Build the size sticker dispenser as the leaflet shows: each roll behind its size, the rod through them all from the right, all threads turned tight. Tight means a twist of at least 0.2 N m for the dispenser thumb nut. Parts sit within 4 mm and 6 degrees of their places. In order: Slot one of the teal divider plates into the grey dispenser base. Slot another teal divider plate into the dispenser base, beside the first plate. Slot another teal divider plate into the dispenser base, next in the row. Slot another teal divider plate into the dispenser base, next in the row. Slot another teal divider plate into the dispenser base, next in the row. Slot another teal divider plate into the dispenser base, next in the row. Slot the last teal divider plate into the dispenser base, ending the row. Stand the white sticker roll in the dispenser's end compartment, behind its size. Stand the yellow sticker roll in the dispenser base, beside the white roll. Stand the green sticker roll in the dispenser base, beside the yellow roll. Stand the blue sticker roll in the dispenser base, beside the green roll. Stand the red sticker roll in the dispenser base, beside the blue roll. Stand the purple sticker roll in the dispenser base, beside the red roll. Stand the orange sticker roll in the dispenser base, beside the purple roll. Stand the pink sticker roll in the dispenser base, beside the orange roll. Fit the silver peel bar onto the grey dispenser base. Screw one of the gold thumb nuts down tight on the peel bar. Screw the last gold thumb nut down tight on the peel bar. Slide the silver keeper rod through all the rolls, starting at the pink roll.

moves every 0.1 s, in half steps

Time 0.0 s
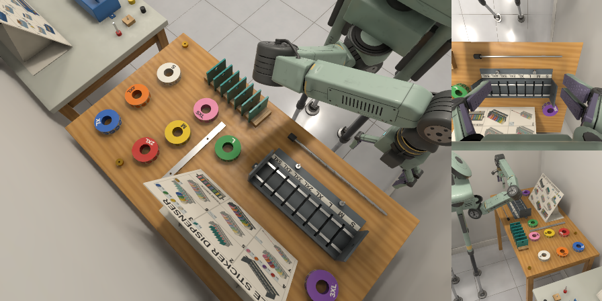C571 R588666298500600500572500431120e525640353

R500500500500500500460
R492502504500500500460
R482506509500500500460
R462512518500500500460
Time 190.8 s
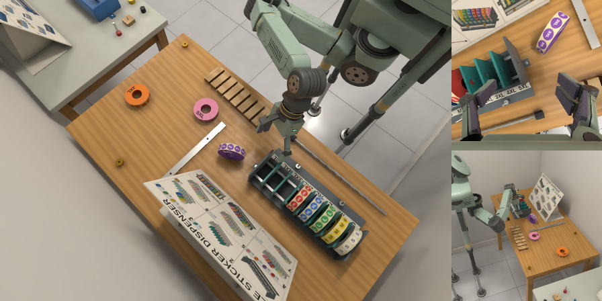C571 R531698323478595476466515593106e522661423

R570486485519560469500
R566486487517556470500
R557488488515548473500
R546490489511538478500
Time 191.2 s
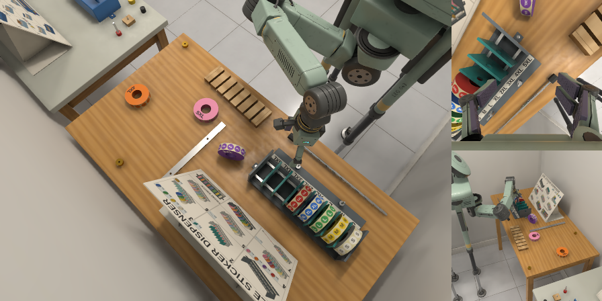C571 R546695320492600496510505599106e522647408

R531494492507526485500
R519496495505516491500
hold
R501500498500502497500
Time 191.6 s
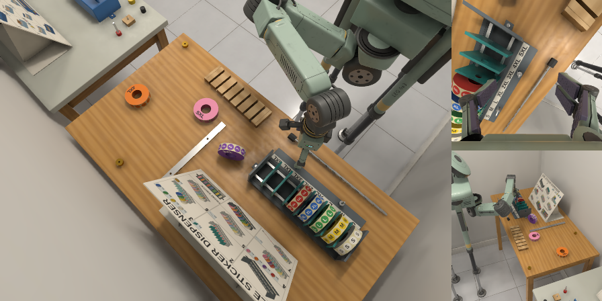C571 R550694319499600500524500597106e522643404

R500500500
hold
hold
B503496500
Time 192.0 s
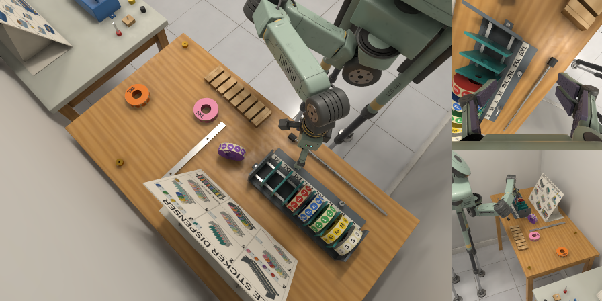C571 R550694319500600500524500597106e522644404

B509489500
B515481500
B521474500
B525470500
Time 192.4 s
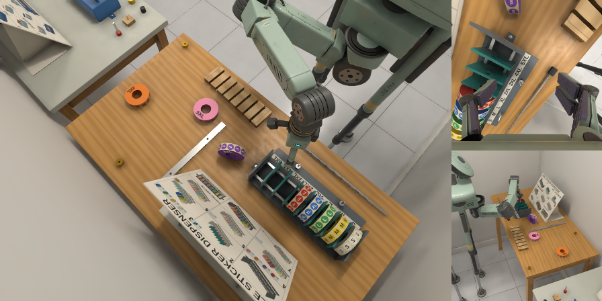C571 R541694320500600500524500597106e513644405

B529465500
B531463500
B531462500
B531463500
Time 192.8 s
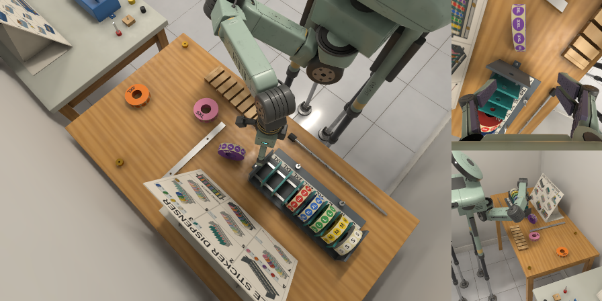C571 R523694321500600500524500597106e492644407

B528466499
B524470499
B520475500
B515482500
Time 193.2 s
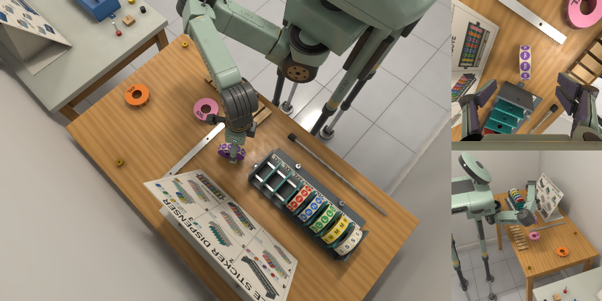C571 R502694323500600500524500597106e474644408

B510488500
hold
hold
hold
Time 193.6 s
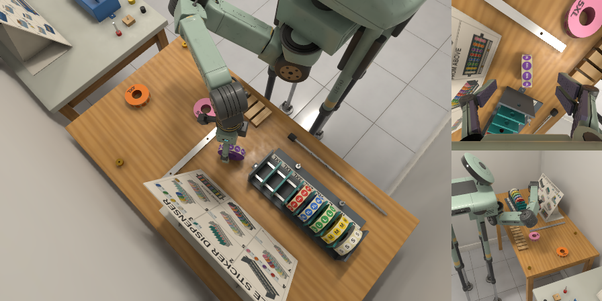C571 R498694323500600500524500597106e470644409

hold
hold
R502504501500500500460
R504508501500498500460
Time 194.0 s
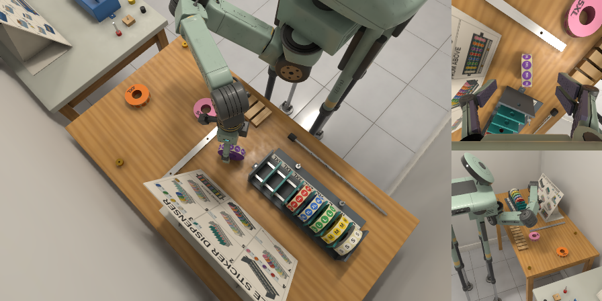C571 R499695323500600500524500597105e470644409

R503510500500498500460
R500510500500500500460
R500506500500500500460
R500502500500500500462
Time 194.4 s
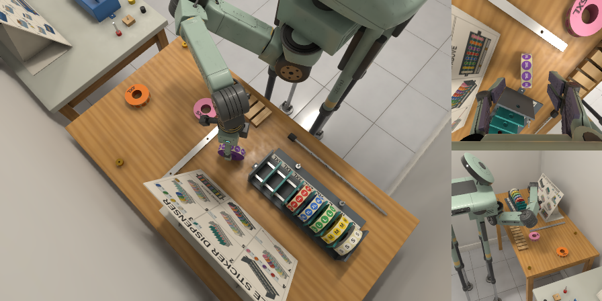C571 R499696323500600500524500597075e470644409

hold
hold
hold
R500506500
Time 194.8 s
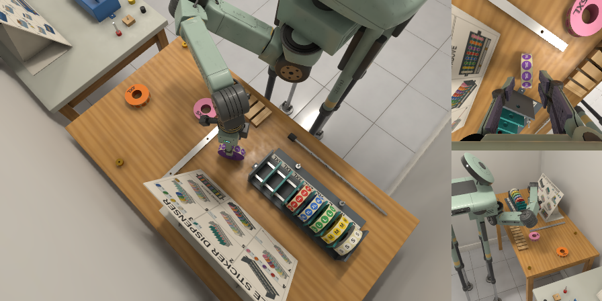C571 R499697323500600500524500597046e470644409

R501516498500498500500
R501530498
R501538498
R500532500
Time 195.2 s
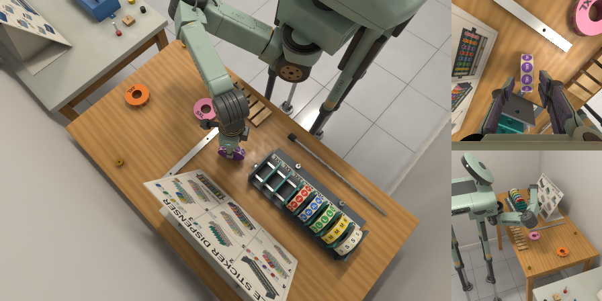C571 R499702323500600500523500597046e469646408

R500520500
R500510500
R500502500
hold
R500498500500500500460
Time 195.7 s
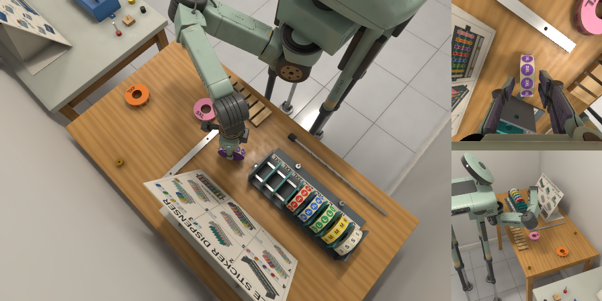C571 R499705323500600500523500597046e468647408

R500500500500500500460
R500500500500500500460
R500500500500500500460
hold
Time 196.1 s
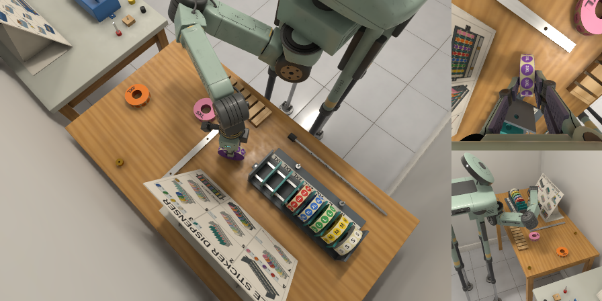C571 R499705323500600500523500597025e468647408

hold
hold
hold
hold
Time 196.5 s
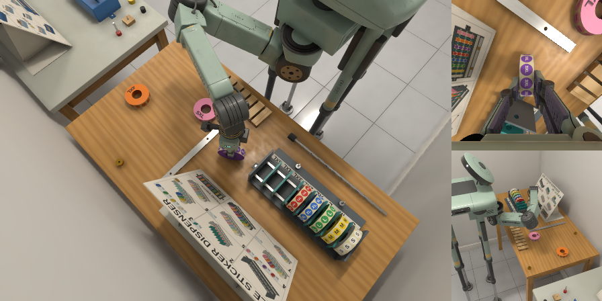C571 R499705323500600500523500597025e468647408

hold
R500486500
R501472498
R508462494500492500500
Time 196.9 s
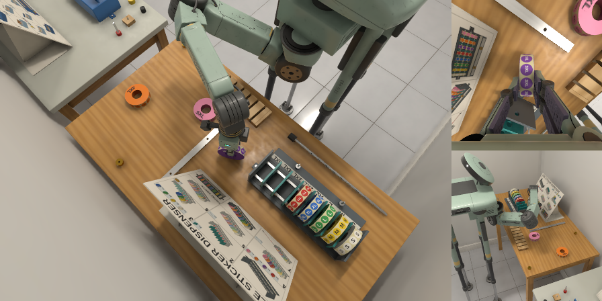C571 R499702323500600500523500597024e469646408

R520452485500484500500
R532442475500474500500
R543436468500466500500e498482443
R549428463500458500500
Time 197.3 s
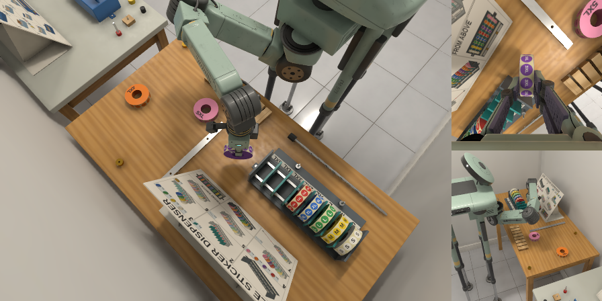C571 R506690318500600500504500600024e469642400

R551426462500456500500
R557430457500454500500
R565442450500452500500
R572468445500450500500
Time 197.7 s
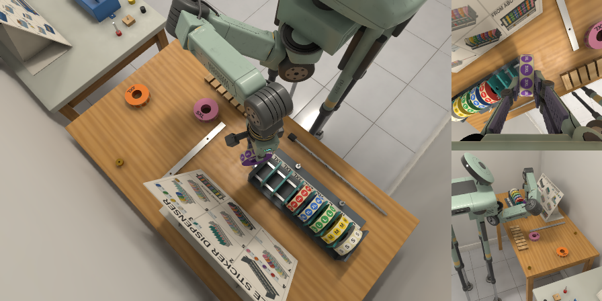C571 R518675308500600500469500595024e472636383

R576492444500448500500e510516388
R573516444498454499500e504542383
R568530447498460499500e513534401
R557530457498466499500
